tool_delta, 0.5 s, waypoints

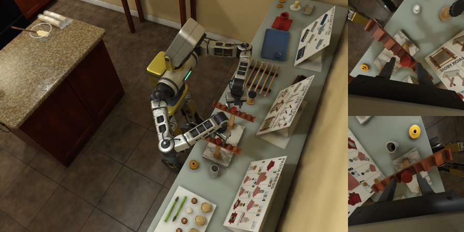R 124 1304 654, 1 100 0, -72 1 69, 55. L 233 1302 861, 0 100 0, 100 0 4, 55. Base. Camera 1572, -8 84 53, 100 10 0

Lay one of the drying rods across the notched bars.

R552512480503514440500 L598535503509497447500 B500500500
